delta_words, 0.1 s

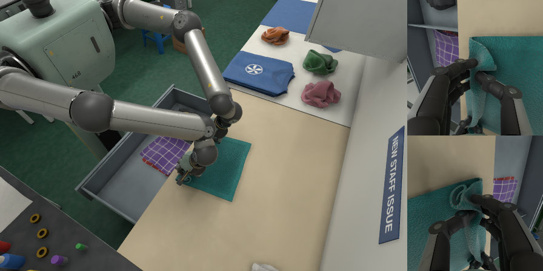R -101 774 393, -35 91 23, -80 -41 44, 5, tips 0 -8 141, 23 2 144, 0 15 148, -23 7 146. L -18 771 544, -38 91 19, 79 42 -45, 5, tips 0 8 141, 23 -5 144, 0 -15 147, -23 -9 146. Base. Camera 1592, -4 81 59, 100 4 0

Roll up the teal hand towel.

R left 1 down 2 away 1 tipaway 0 close 4t500515492i500494497m500482493r500491495 L right 1 down 1 away 2 tipaway 0 close 5t500486493i500507497m500515493r500511495 B500500500
